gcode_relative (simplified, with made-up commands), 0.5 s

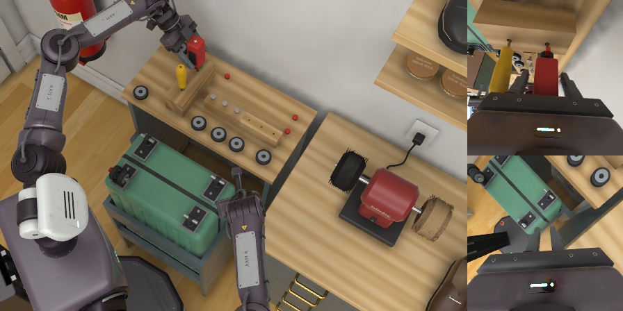R 476 -7 975, 2 43 -91, 98 -18 -7, 20. L 613 446 1012, 32 -58 -75, 88 48 1, 66. Base. Camera 188 -439 2448, 23 34 -91, 87 -49 3

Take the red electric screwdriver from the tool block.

T2 G91 G1 X-0.2 Y-0.2 Z0.0 A-0.2 B0.2 C0.0 S31.8
